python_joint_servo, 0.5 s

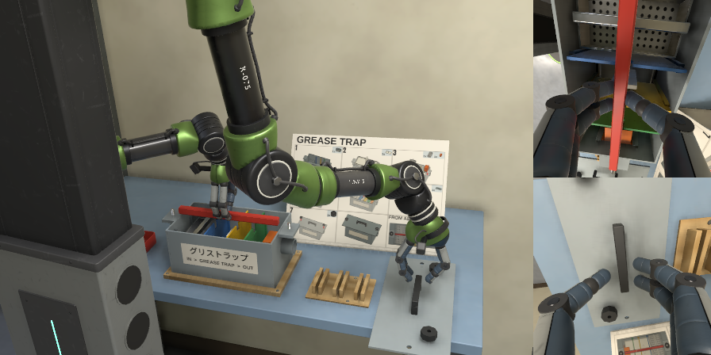R joints 36 2 75 -30 -56 -120, 392 -495 79, -1 9 -100, -10 99 9, 26, tips 0 -22 145, 12 21 147, -12 21 146. L joints -44 -5 97 -28 -69 -126, 386 -16 160, -9 -1 -100, 99 10 -9, 7, tips 0 10 144, 12 -14 146, -12 -14 146. Torso joints 831. Base. Camera -701 -666 831, 82 40 -42, 41 -91 -6
right.servo_j([0.632, 0.037, 1.315, -0.531, -0.982, -2.090])
right.gripper.move(0.026)
right.move_thumb(0.000, -0.022, 0.145)
right.move_index(0.012, 0.021, 0.147)
right.move_middle(-0.012, 0.021, 0.146)
left.servo_j([-0.760, -0.084, 1.686, -0.482, -1.211, -2.201])
left.gripper.move(0.007)
left.move_thumb(0.000, 0.010, 0.144)
left.move_index(0.012, -0.014, 0.146)
left.move_middle(-0.012, -0.014, 0.146)
torso.move(0.831)
base.move(0.000, 0.000, 0.000)

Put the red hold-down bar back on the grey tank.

right.gripper.move(0.031)
right.move_thumb(0.000, -0.025, 0.145)
right.move_index(0.012, 0.024, 0.147)
right.move_middle(-0.012, 0.024, 0.146)
left.servo_j([-0.751, -0.088, 1.646, -0.481, -1.165, -2.187])
left.gripper.move(0.000)
left.move_thumb(0.000, -0.020, 0.126)
left.move_index(0.012, 0.013, 0.132)
left.move_middle(-0.012, 0.014, 0.132)
